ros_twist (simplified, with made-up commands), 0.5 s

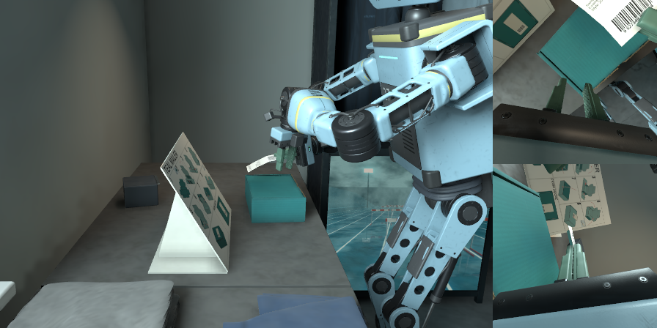R 439 -86 173, 90 39 -18, 19 -1 98, 0. L 434 49 177, 12 -15 -98, -81 -59 -1, 30. Base. Camera 578 1392 540, -2 -97 -26, -100 2 1

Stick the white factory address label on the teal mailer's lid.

right_twist: {linear: {x: -0.045, y: 0.032, z: -0.110}, angular: {x: 0.00, y: 0.02, z: 0.01}}
right_gripper: {position: 0.000}
left_twist: {linear: {x: 0.046, y: -0.066, z: -0.010}, angular: {x: 0.03, y: 0.12, z: 0.76}}
left_gripper: {position: 0.030}
cmd_vel: {linear: {x: 0.000, y: 0.000}, angular: {z: 0.000}}
